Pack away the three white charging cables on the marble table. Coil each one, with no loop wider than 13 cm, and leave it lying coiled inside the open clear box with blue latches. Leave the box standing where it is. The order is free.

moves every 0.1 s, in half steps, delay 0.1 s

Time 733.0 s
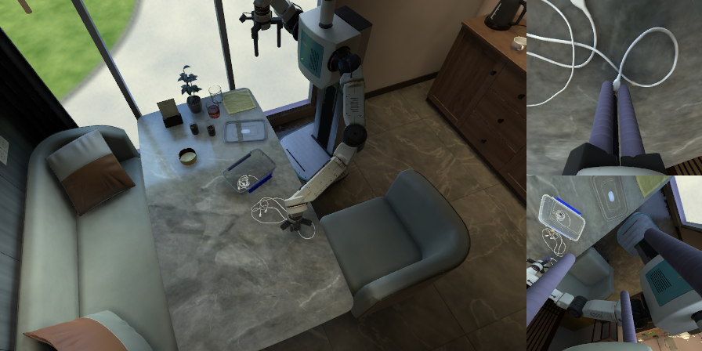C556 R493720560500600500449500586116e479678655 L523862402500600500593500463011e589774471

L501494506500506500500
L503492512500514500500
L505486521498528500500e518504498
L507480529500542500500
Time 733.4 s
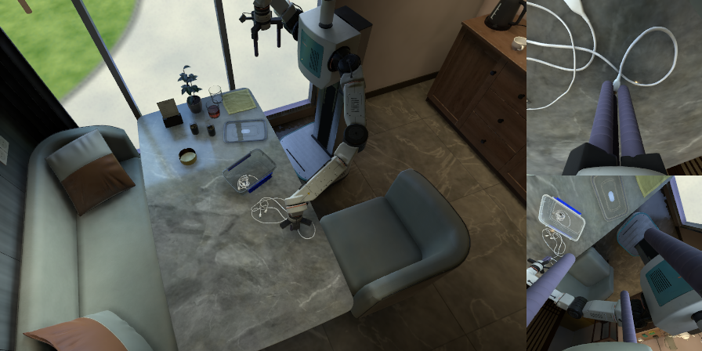C556 R492720560500600500449500586116e479678655 L523862404500600500590500456011e591773471

L508476535500554500500
L507474541500562500500
L508474543500564500500
L510472543502564500500e531494501
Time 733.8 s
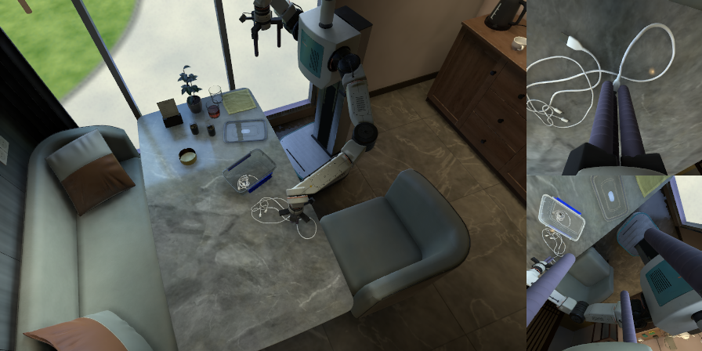C556 R493720560500600500449500586116e479678655 L524857412500600499563499422011e600771470

L510472545502564500500e531498503
L512470551502564500500
L511464557500564500500
L513460565500562500500
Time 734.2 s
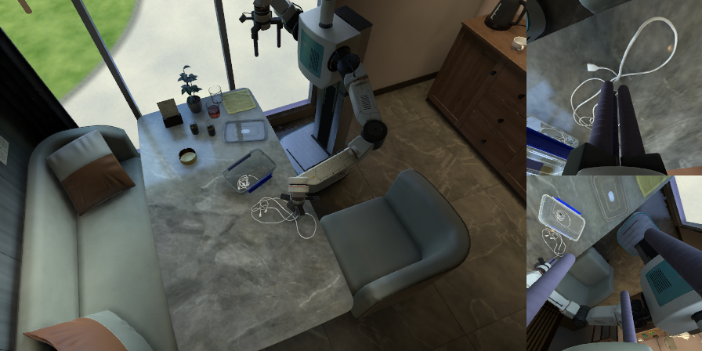C556 R492720560500600500449500586116e479678655 L526851422500600500518500402011e609768471

L512456573502562500500
L513452577502564500500
L513452577502564500500
L513452577502562498500
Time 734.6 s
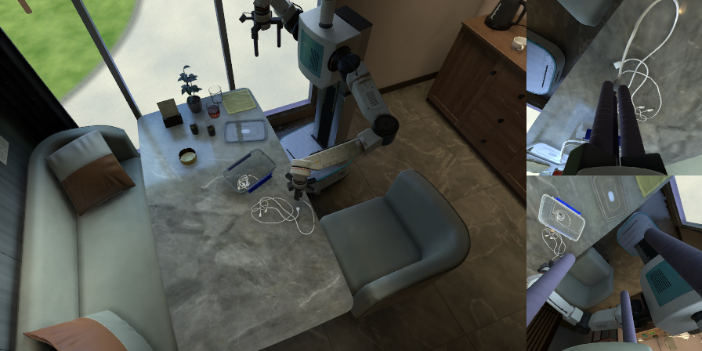C556 R493720560500600500449500586116e479678655 L529841437499600499470499405011e619762472

L513450575502556498500
L512446571502550500500
L509440566502542500500
L505434560502530500500
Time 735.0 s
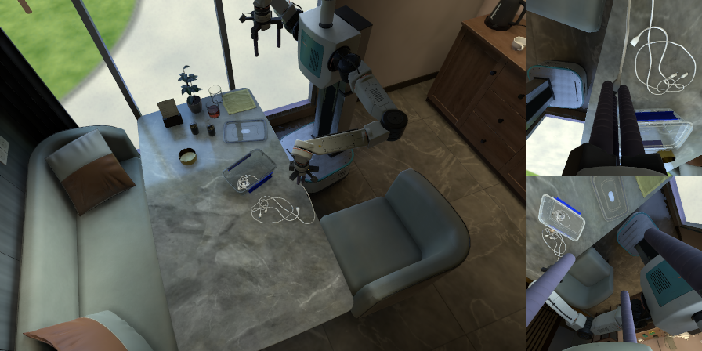C556 R493720560500600500449500586116e479678655 L532830453500600500433499425011e627757474

L503430557502520500500
L502428553502516500500
L501428551500514498500
L502426553500512498500
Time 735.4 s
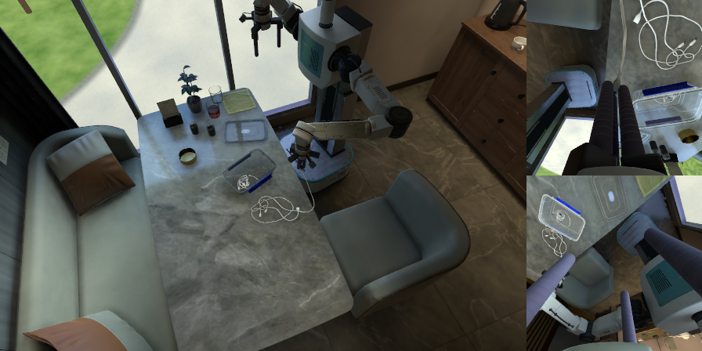C556 R493720560500600500449500586116e479678655 L533815465499600500422500438011e631754475

L502426553502512500500
L501426551502512500500
L500424545502512500500e480500492
L497420542502508500500e475500487
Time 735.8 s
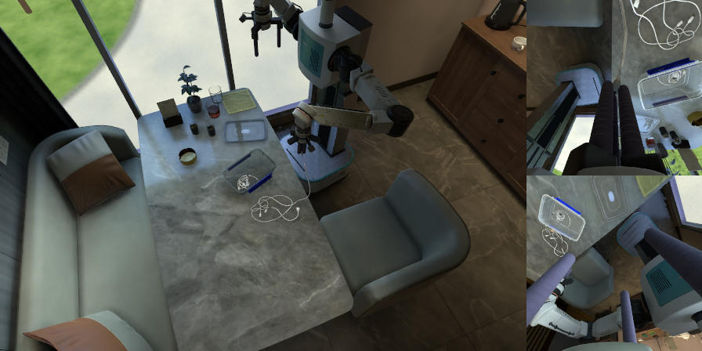C556 R493720560500600500449500586116e479678655 L533800476499600500416499446011e630752475

L497418533502504498500e468496487
L498414525500502498500e466494487
L496414519
L496416517
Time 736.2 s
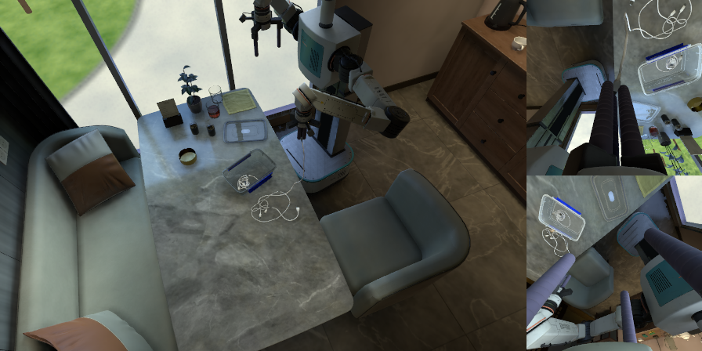C556 R492720560500600500449500586116e479679655 L532782482500600500414500449011e625751473

L495422515
L497434513500500500500
L498454511
L500474508
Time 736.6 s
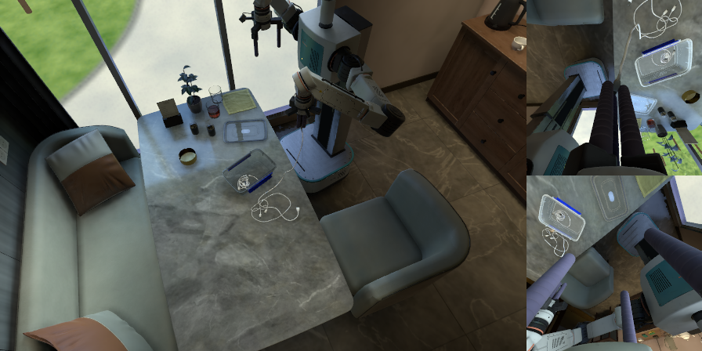C556 R492720560500600500449500586116e479679655 L531766484500600500414500449011e619747472

L501488504
hold
hold
hold
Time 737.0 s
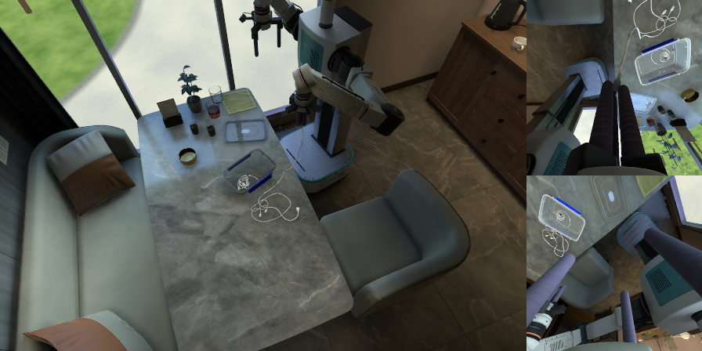C556 R493720560500600500449500586116e479679655 L531764484500600500414500449011e618745471

L501496504
hold
hold
hold
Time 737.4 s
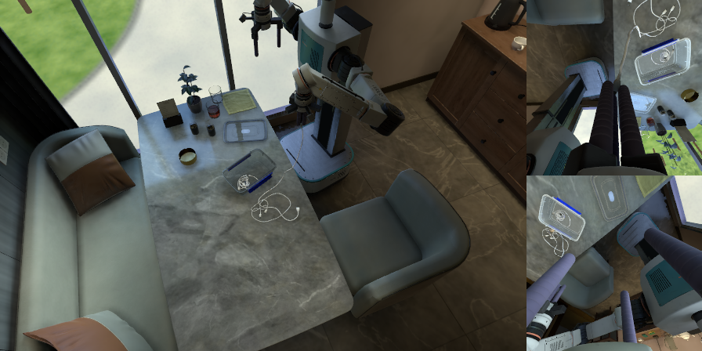C556 R493720560500600500449500586116e479679655 L531764485500600500414500449011e618745471

hold
hold
R501492504e499494496 L501492504e498496498
R501480504e499482496 L501478504e498482498
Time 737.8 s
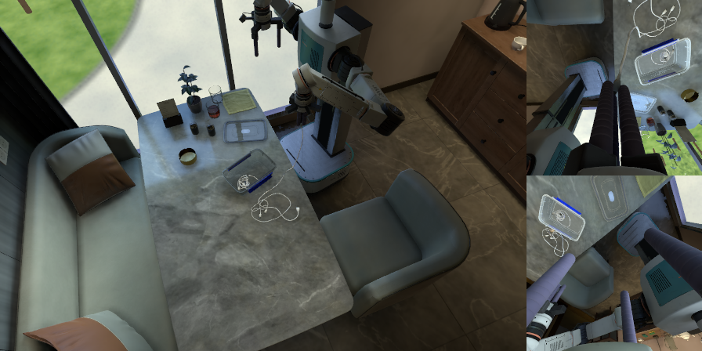C556 R493720560500600500449500586116e479679655 L531764484500600500414500449011e618745471

R503464503e499468496 L501462504e498466498
R503452503e501458496 L501450504e496456499
R501444504e505454495 L501444504e496452499
R501454504e501458496 L503452503e496458499
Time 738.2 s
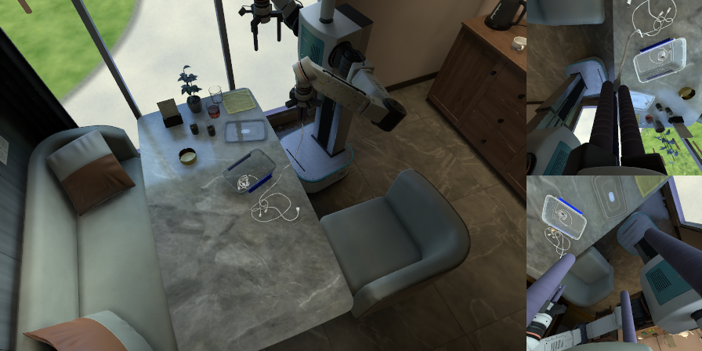C556 R493711560500600500449500586116e479672654 L531755485500600500414500449011e617738471

R501460504e499460496 L500456502e498460498
R501460504e499462496 L500458502e498460500
R501460504e499462496 L501460504e498462498
R501468504e495464495 L501466504e500466500
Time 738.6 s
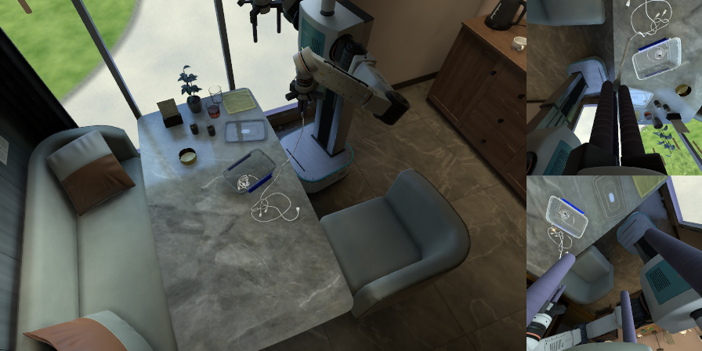C556 R493701560500600500449500586116e480662654 L531746484500600500414500449011e617728471

R501482504e493476495 L501480504e500478500
R501494504
hold
hold
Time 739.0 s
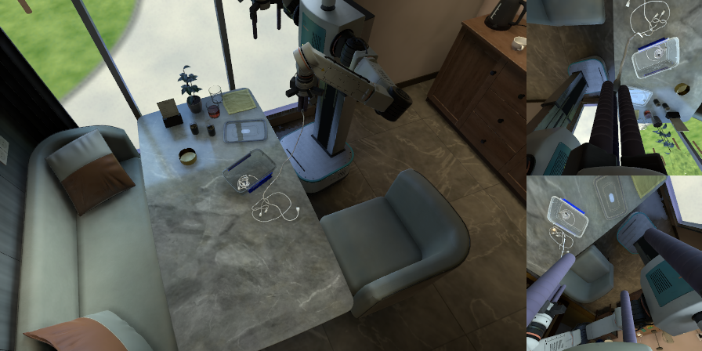C556 R493698560500600500449500586116e479657654 L531743485500600500414500449011e618724471

hold
hold
L498490502498496502500
L494482499495488505500
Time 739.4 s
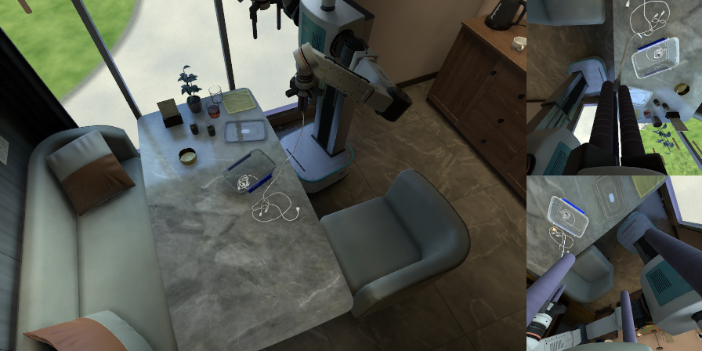C556 R493698560500600500449500586116e479657655 L531743484500600500414500449011e618724471

L486466493492478508500e496478501
L479452490489468513500e494470501
L474438485486458520500
L472434484485452524500
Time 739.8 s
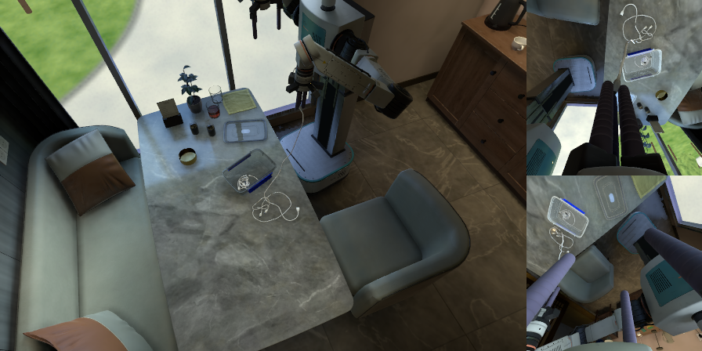C556 R493698560500600500449500586116e479657655 L527735482492599493427489433011e617720472

L469430482487452525500
L469430482490452527500
L469430482490452529500
L469430482492454528500
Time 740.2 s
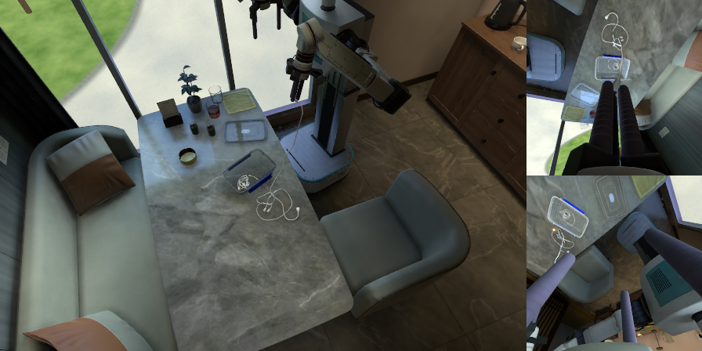C556 R493698560500600500449500586116e479657655 L520720477479595479460471413011e614714472

L472428484493456530500
L474428483493458532500
L477426487493462532500
L479426490493466530500
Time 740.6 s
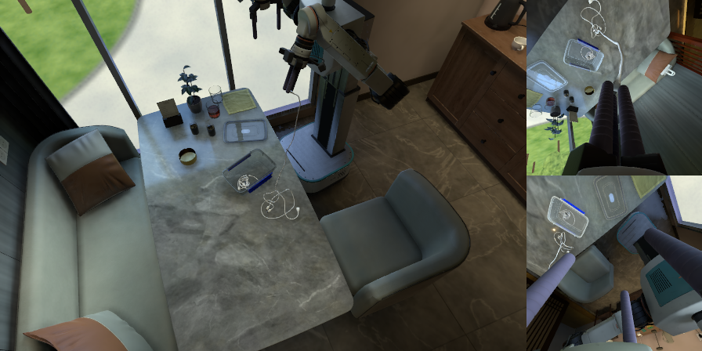C556 R492698560500600500449500586116e479657655 L514704473467588465499462407011e610708473

L485432495494472526500
L489442498494478520500
L494460501495484513500
L498476502496492509500
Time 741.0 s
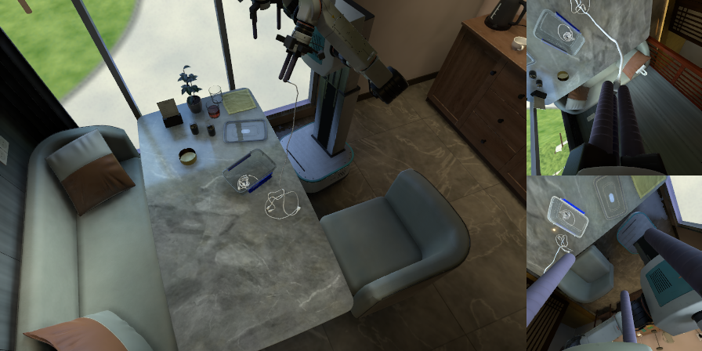C556 R493698560500600500449500586116e479657655 L511691471460579454524461411011e608702474

L500488502
hold
L501498504500498500500
hold
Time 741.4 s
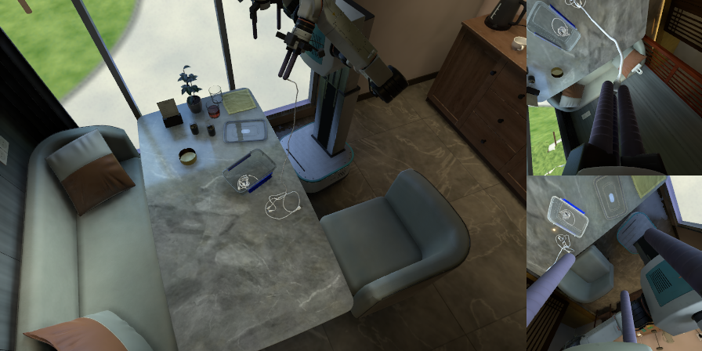C556 R493698559500600500449500586116e479657654 L510689470459578452527460412011e607701474

hold
hold
hold
hold
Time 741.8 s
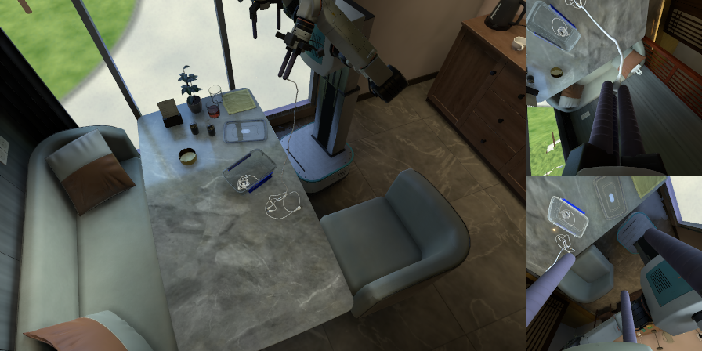C556 R492698560500600500449500586116e479657655 L510689471460578452528460413011e607701474

hold
L501498506
hold
hold
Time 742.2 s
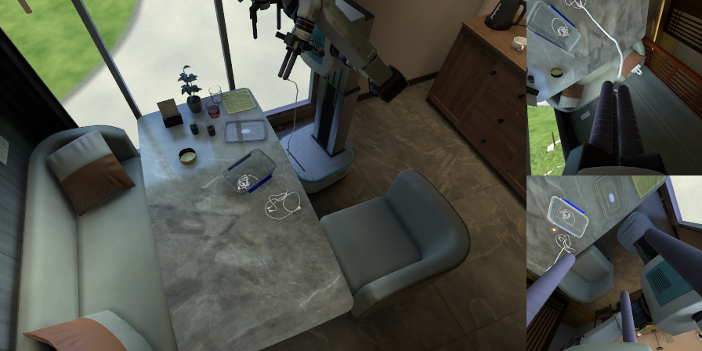C556 R493698560500600500449500586116e479657654 L510689471459578452528460413011e607701474

hold
hold
hold
hold
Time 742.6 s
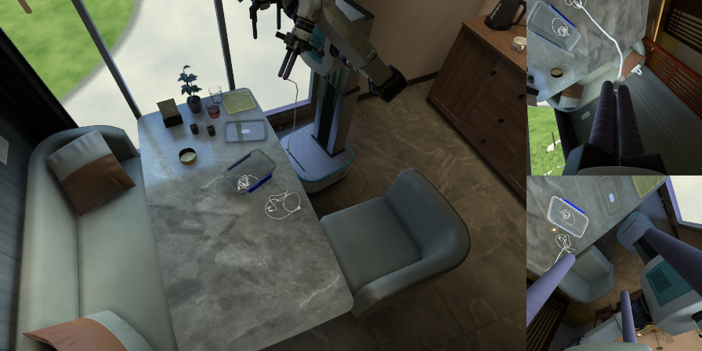C556 R493698560500600500449500586116e479657655 L510689471459578452528460413011e607701474

hold
hold
hold
L500490502
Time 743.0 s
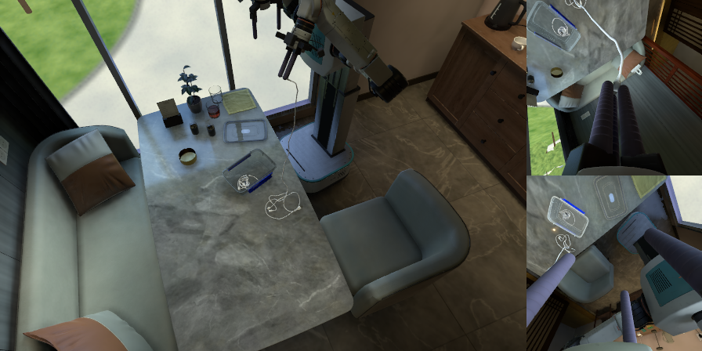C556 R493698560500600500449500586116e479657655 L510689471459578452528460413011e607701474

L500484502498498502500
L500472500495494507500
L500460498494490512500
L499448496493490514500e484490502
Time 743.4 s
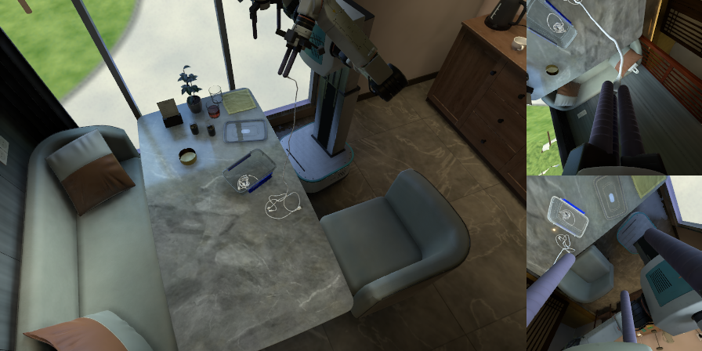C556 R493698560500600500449500586116e479657655 L510685470458575449532460414011e607700475

L498440492491488516500
L496440491491486516500
L496438493492488518500
L499438494492488518500
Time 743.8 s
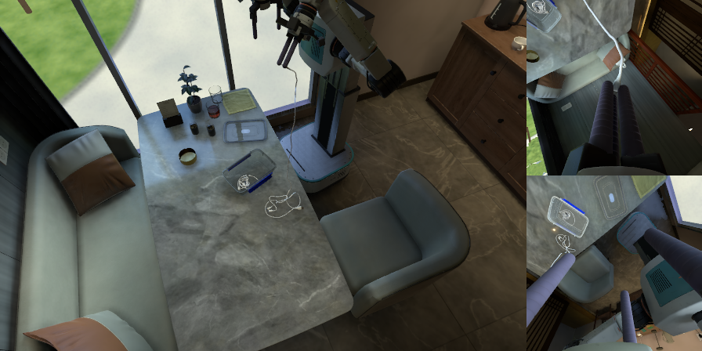C556 R493698560500600500449500586116e479657655 L509673467455567441545460420011e604696476

L501436494492488518500e482488504
L499438494494488518500e478490503
L496440493494490520500
L496438493492490520500
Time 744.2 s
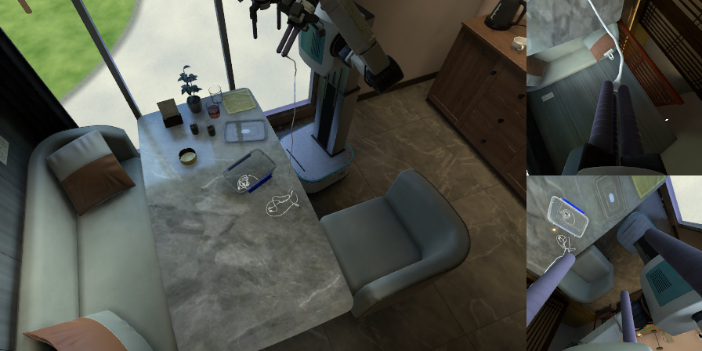C556 R493698560500600500449500586116e479657654 L508660465452558435557464426011e601693477

L499440494492490518500
L501446496493492516500
L500454498495494515500e482496502
L500468500496496511500
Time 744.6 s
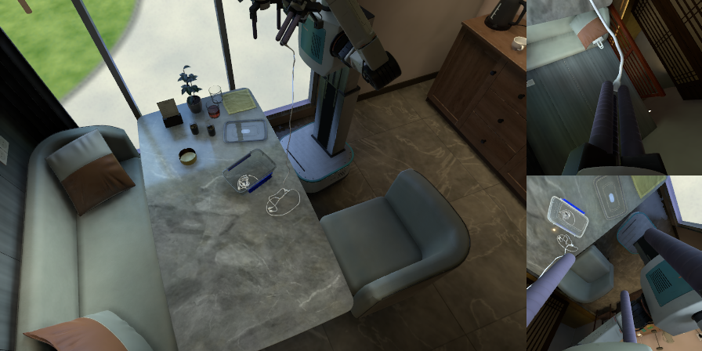C556 R493698560500600500449500586116e479657654 L508648463449549429566469432011e599689478

L500482500497496505500
L500490502498498502500
hold
hold
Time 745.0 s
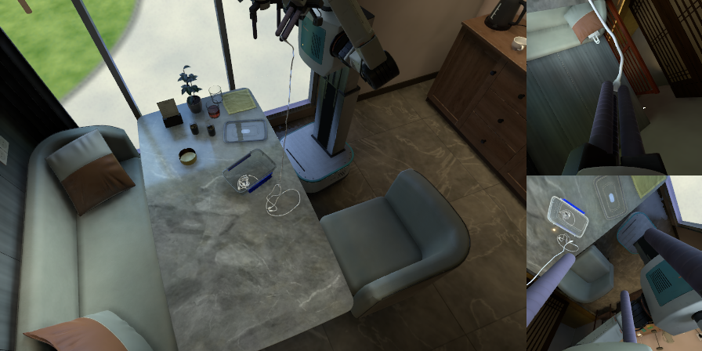C556 R492698560500600500449500586116e479657654 L508644462449546427569471433011e597689479

hold
hold
hold
hold
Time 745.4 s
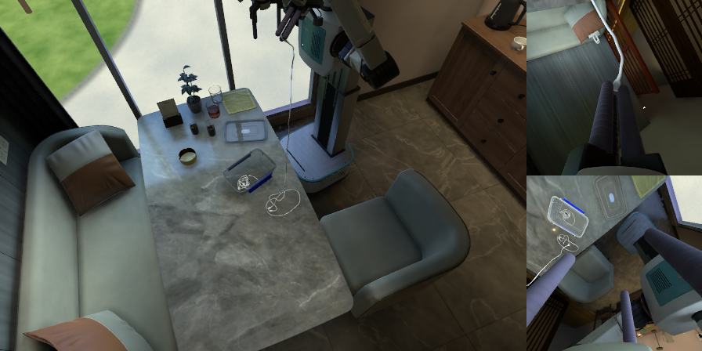C556 R493698560500600500449500586116e479657654 L508644462449546427569471433011e597689479

hold
hold
hold
hold
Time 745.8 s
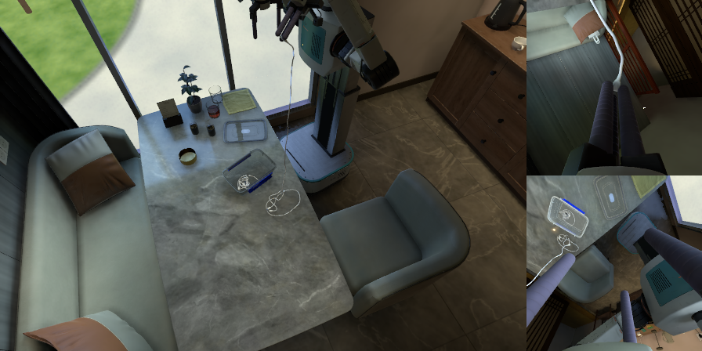C556 R493698560500600500449500586116e479657654 L508644462449546427569471433011e597689479

hold
hold
hold
hold
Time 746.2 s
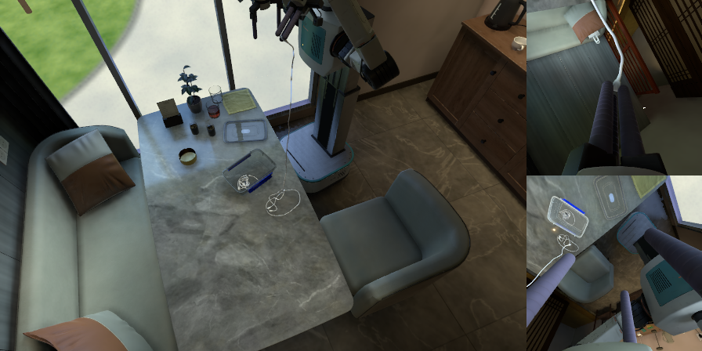C556 R493698560500600500449500586116e479657654 L508644462449546427569471433011e597689479

hold
hold
hold
hold
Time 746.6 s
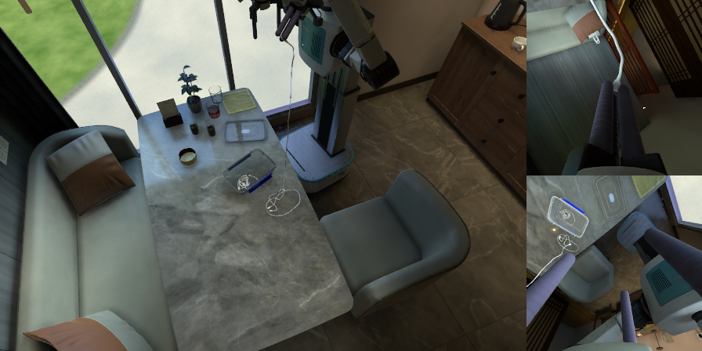C556 R493698560500600500449500586116e479657654 L508644462449546427569471433011e597689479

hold
hold
hold
hold
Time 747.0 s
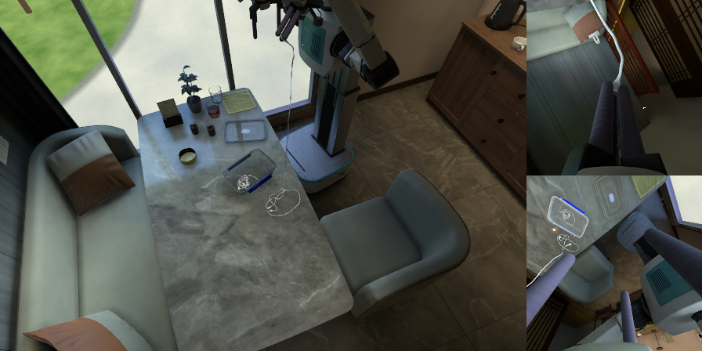C556 R493698560500600500449500586116e479657654 L508644462449546427569471433011e597689479

hold
hold
L500492502498500502500
L497486497499502506500
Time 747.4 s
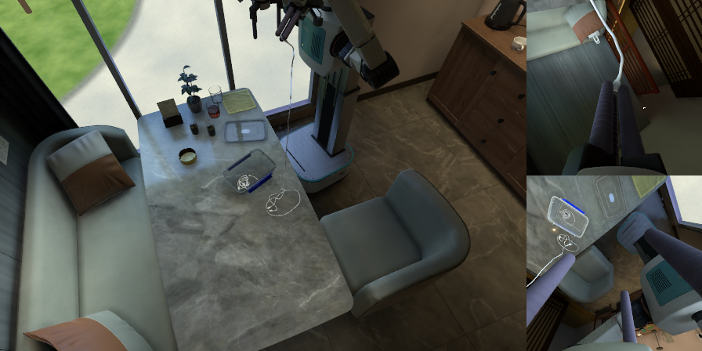C556 R493698560500600500449500586116e479657654 L508644462449545427569471433011e597689479

L491476490501502512500
L486466485500504518500
L483456481497506523500
L480452476498506525500e482518492
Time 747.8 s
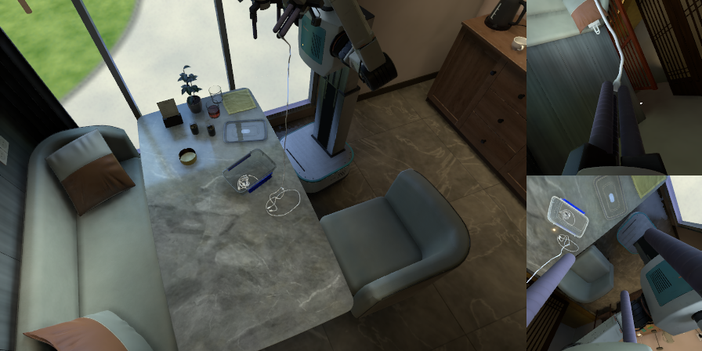C556 R493698560500600500449500586116e479657654 L505639458442540429570479432011e596690478

L483454477499504525500e482516492
L486462483499504521500
L492472492497504515500
L495482497498502509500
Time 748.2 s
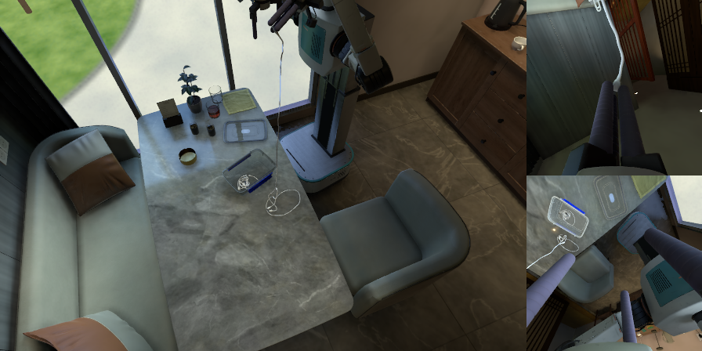C556 R492698559500600500449500586116e479657655 L501630453434530431570490429011e593692477

hold
hold
hold
hold
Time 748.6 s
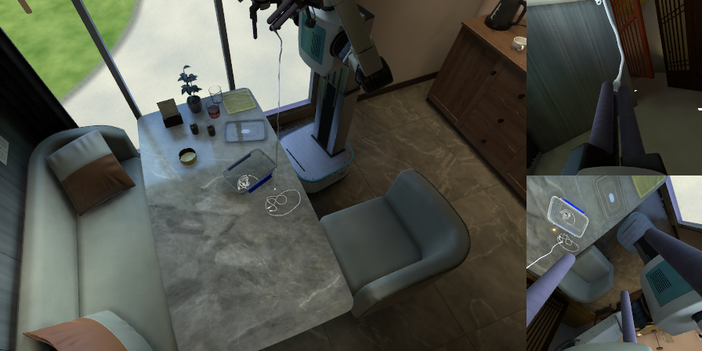C556 R493698560500600500449500586116e479657655 L501629452433528431570491429011e593693477

hold
hold
hold
hold
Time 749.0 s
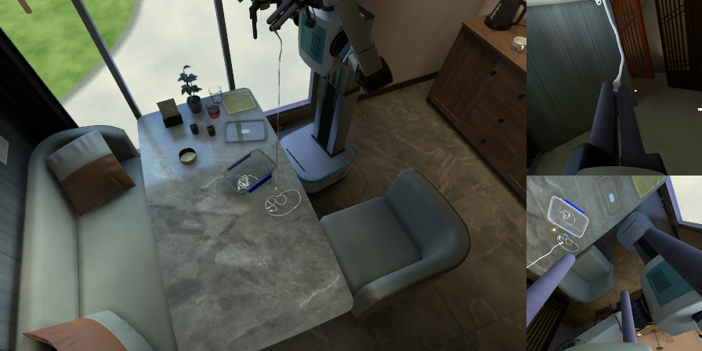C556 R493698560500600500449500586116e479657655 L501629452433528431570491429011e593693477

L509498512504502499500
L521502520507504496500
L541510534514506491500
L556516549521508485500e520486508
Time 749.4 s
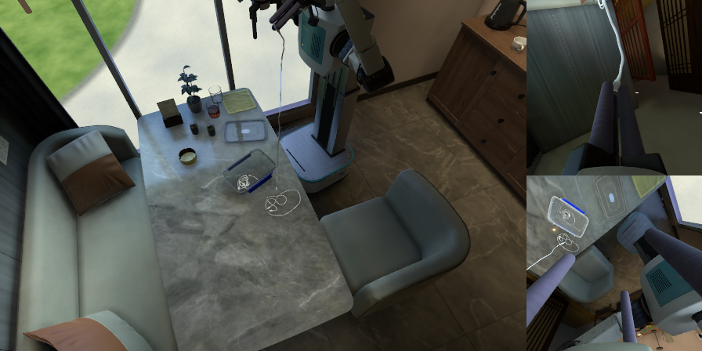C556 R492698560500600500449500586116e479657655 L503630454432532434568493427011e594692477

L566518555525512482500e525482511
L566520557525512482500e534478513
L567520559527512484500e540478513
L564520557527512484500e542480515
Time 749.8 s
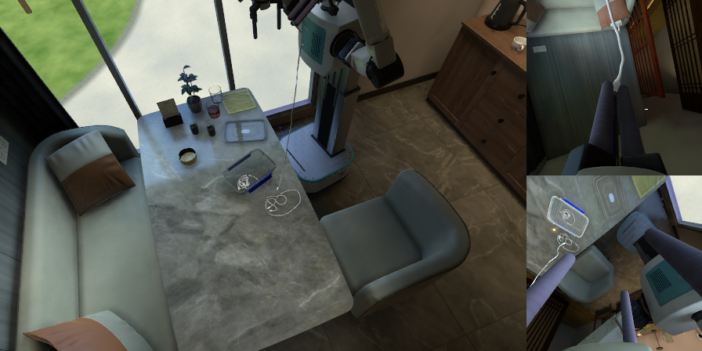C556 R493698560500600500449500586116e479657655 L518634466432550446561498421011e601688479

L564522557527514484500e547482518
L562530556529512483500e549486518
L559538552533512482500e549492516
L542558542538508479500e541500511
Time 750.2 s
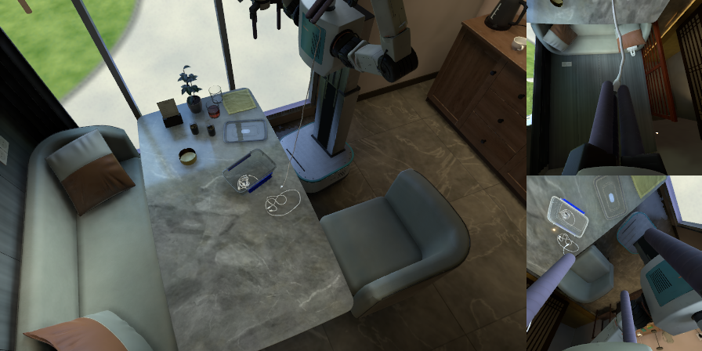C556 R493698560500600500449500586116e479657654 L532641477435568465555509417011e612685483

L525580527542502476500e533510503
L509596514543496474500e526518496
L500606508545492471500e519524494
L497610507545490471500e512526491
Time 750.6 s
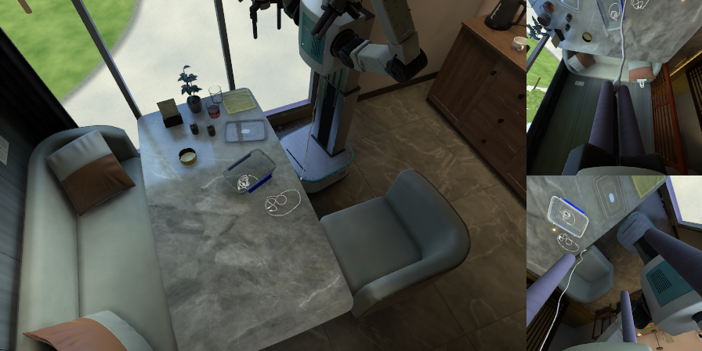C556 R493698560500600500449500586116e479657654 L537659482449585489558525422011e621687483

L497608507544490469500e508528488
L495606505544484469500
L490606500542476468500
L480604494540462466500
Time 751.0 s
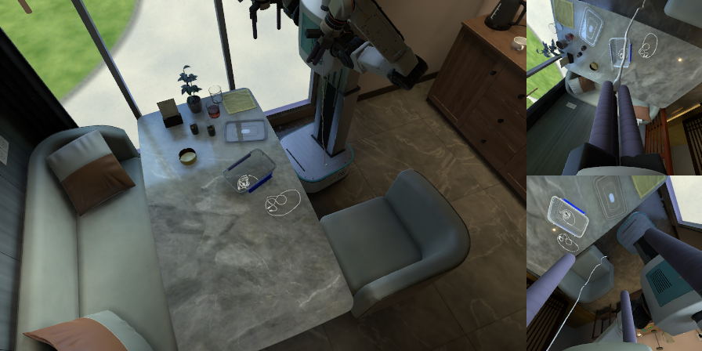C556 R493698560500600500449500586116e479657655 L535684482470594516573534440011e623693481

L473600488539450464500e482522486
L468600485537442463500
L465600483532438460500
L465598483529436455500
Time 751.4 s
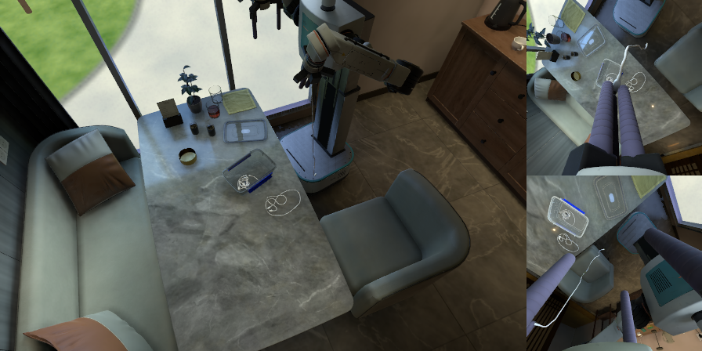C556 R492698560500600500449500586116e479657655 L529708478486593535596520483011e620697479

L466596485526436453500e459498489
L466596485524438452500e450498489
L466596487521440448500e443494492
L469586489522442452500e445498494
